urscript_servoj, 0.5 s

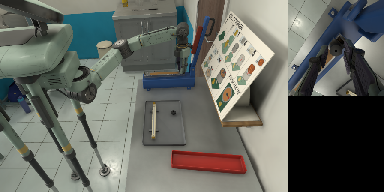R joints -61 100 78 70 -95 -104 136, 776 263 122, 0 0 -100, 56 -83 0, 33. Torso joints 608. Base. Camera 554 -779 778, -2 77 -63, 100 -4 -8
servoj([-1.0652, 1.7405, 1.3630, 1.2210, -1.6635, -1.8220, 2.3669])
rq_move(186)
set_torso([0.608])
set_base([0.000, 0.000, 0.0000])

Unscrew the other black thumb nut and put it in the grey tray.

servoj([-1.0685, 1.7572, 1.3901, 1.2209, -1.6880, -1.8031, 1.4755])
rq_move(211)
set_torso([0.610])
